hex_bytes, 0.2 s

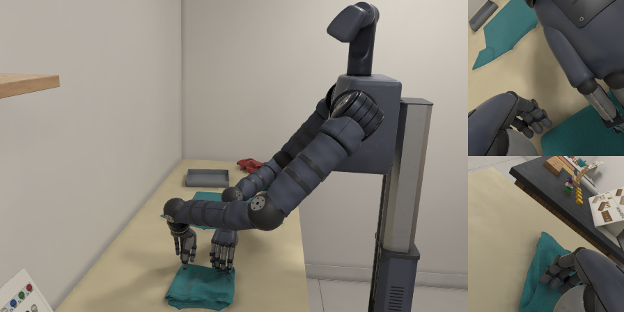R 2 684 1295, -2 99 -10, -16 -11 -98, 44, tips 15 17 125, 21 76 125, 4 77 125, -12 77 122, -28 79 109. L -129 683 1316, -2 100 -10, -15 -10 -98, 45, tips 15 -17 124, 21 -77 125, 4 -77 126, -12 -77 122, -28 -79 109. Base. Camera 726, 1 24 97, 100 -3 0

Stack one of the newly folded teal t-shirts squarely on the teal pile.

8057F888E8008008008998008008008008008008008008008008008008008008007FB7F588A800800800881800800800800800800800800800800800800800800800800800800
